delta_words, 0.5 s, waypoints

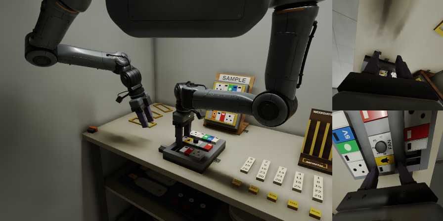R 71 444 842, 0 100 1, -58 1 -81, 55. L -84 389 890, 30 95 -3, 34 -8 94, 47. Base. Camera 500, 0 35 94, 100 1 0

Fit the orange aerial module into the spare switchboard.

R right 1 tipaway 0 L right 62 down 48 near 56 tipnear 5 cw 18 open 1 B500500500
